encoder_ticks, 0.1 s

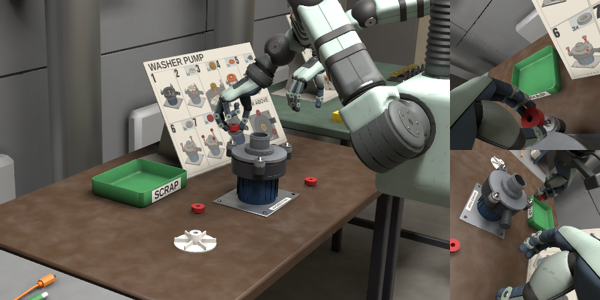R joints 166 48 17 120 22 -34 -77, 425 -214 177, -1 0 -100, 47 88 -1, 53, tips 13 6 105, 20 72 106, 6 72 105, -9 34 55. L joints 139 -12 55 90 72 -21 35, 501 7 162, -1 0 -100, -81 -58 1, 22, tips 13 -21 104, 19 -56 105, 5 -56 105, -9 -36 47. Torso joints 656. Base. Camera -331 1405 643, 49 -81 -32, -85 -53 3
3932,2596,2245,3414,2293,1665,1170,53,13,6,105,20,72,106,6,72,105,-9,34,55,3630,1910,2676,3070,2871,1811,2451,22,13,-21,104,19,-56,105,5,-56,105,-9,-36,47,656,0,0,2048

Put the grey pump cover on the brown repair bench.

3879,2535,2329,3439,2258,1721,1270,54,13,5,105,20,72,106,6,72,105,-9,34,55,3672,1973,2689,3142,2864,1820,2429,7,14,-35,101,19,-49,103,5,-50,102,-9,-36,47,656,0,0,2048
